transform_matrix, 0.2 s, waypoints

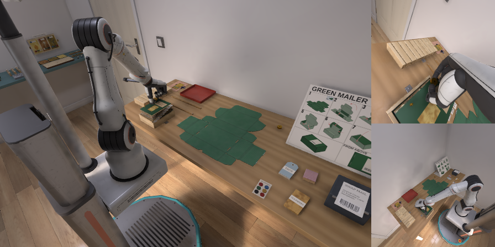R 498 314 87, 1 0 -100, 93 36 1, 9, tips 24 44 154, 25 87 156, 9 62 103, -14 57 92, -30 56 83. Base. Camera -175 -634 749, 55 58 -60, 67 -74 -10
matrix: -0.363 0.932 0.007 0.498 0.932 0.363 -0.002 0.314 -0.005 0.005 -1.000 0.087; gripper: 0.009; thumb: 0.024 0.044 0.154; index: 0.025 0.087 0.156; middle: 0.009 0.062 0.103; ring: -0.014 0.057 0.092; little: -0.030 0.056 0.083
base: 0.000 0.000 0.000

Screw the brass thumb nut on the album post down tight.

matrix: -0.075 0.997 0.007 0.497 0.997 0.075 0.005 0.313 0.004 0.007 -1.000 0.086; gripper: 0.000; thumb: 0.026 0.052 0.152; index: 0.026 0.081 0.154; middle: 0.009 0.062 0.096; ring: -0.014 0.057 0.086; little: -0.029 0.057 0.077
